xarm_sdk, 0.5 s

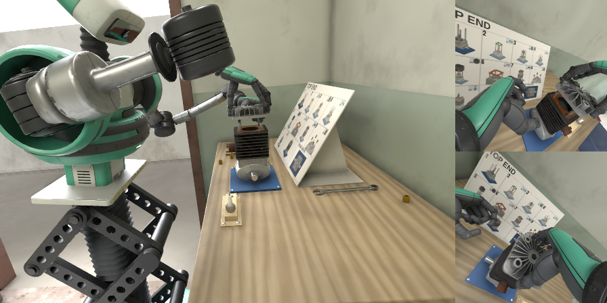R 418 104 225, 7 0 -100, 100 1 7, 96, tips 15 -8 123, 21 105 124, 3 101 126, -13 102 123, -27 93 108. L 441 223 173, -14 -87 -47, -99 16 0, 13, tips 18 -27 106, 18 -67 107, 6 -44 74, -10 -40 66, -22 -39 60. Base. Camera 374 -680 347, -4 95 -30, 100 1 -9
right.set_servo_cartesian([417.9, 104.1, 225.0, 175.8, 0.2, 90.7])
right.set_gripper_position(850)
right.move_thumb(14.5, -8.3, 123.4)
right.move_index(20.8, 105.3, 124.2)
right.move_middle(3.5, 101.2, 125.9)
right.move_ring(-12.6, 101.8, 122.7)
right.move_little(-27.2, 93.5, 107.6)
left.set_servo_cartesian([440.7, 223.0, 172.8, -179.4, -62.1, -99.9])
left.set_gripper_position(119)
left.move_thumb(17.9, -26.8, 106.4)
left.move_index(17.8, -67.1, 107.4)
left.move_middle(6.2, -43.5, 74.2)
left.move_ring(-10.0, -40.2, 66.4)
left.move_little(-21.6, -39.0, 59.5)
base.move(0.0, 0.0, 0.0)

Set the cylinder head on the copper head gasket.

right.set_servo_cartesian([417.5, 104.0, 198.7, 175.9, 0.4, 90.7])
right.set_gripper_position(719)
right.move_thumb(13.4, 35.6, 123.5)
right.move_index(21.0, 87.8, 128.3)
right.move_middle(4.7, 75.3, 124.4)
right.move_ring(-12.4, 93.8, 124.3)
right.move_little(-27.0, 93.2, 107.7)
left.set_servo_cartesian([441.0, 223.1, 172.5, -179.5, -62.1, -99.9])
left.set_gripper_position(122)
left.move_thumb(17.8, -26.4, 107.2)
left.move_middle(6.2, -43.4, 73.6)
left.move_ring(-10.1, -40.2, 66.0)
left.move_little(-21.2, -39.0, 58.7)
base.move(0.1, 0.1, 0.0)
